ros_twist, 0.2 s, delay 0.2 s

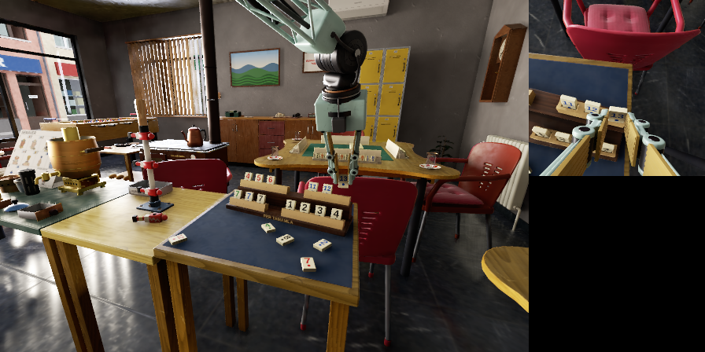R 978 -698 160, 34 -8 -94, -6 -100 6, 28. Base. Camera 239 -715 370, 90 33 -29, 34 -94 -1

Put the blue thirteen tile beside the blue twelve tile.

twist: {linear: {x: 0.008, y: -0.001, z: -0.015}, angular: {x: 0.06, y: -0.01, z: -0.06}}
gripper: {position: 0.024}
cmd_vel: {linear: {x: 0.000, y: 0.000}, angular: {z: 0.00}}
